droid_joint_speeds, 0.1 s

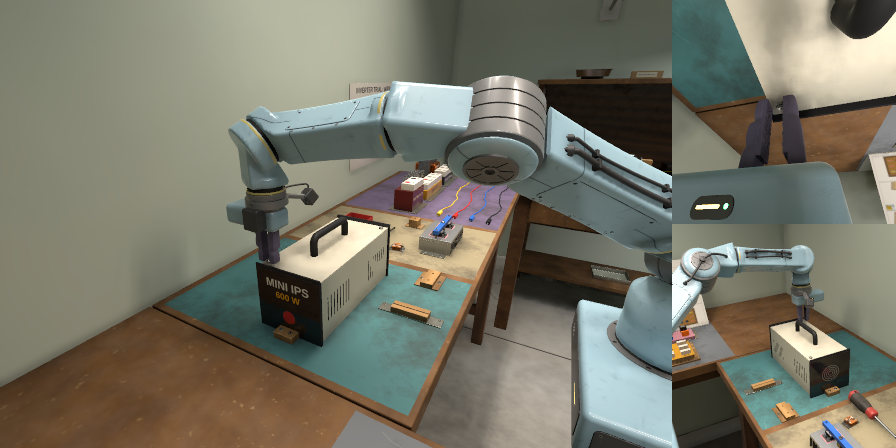R joints -45 60 -54 58 16 97 -119, 663 263 932, -1 0 -100, -100 0 1, 13. Torso joints 455. Camera 277 684 1209, 48 -79 -37, -86 -52 -1

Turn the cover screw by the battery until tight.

[-0.09, -0.05, 0.00, 0.14, 0.02, -0.08, 0.03, 0.82, 0.000]
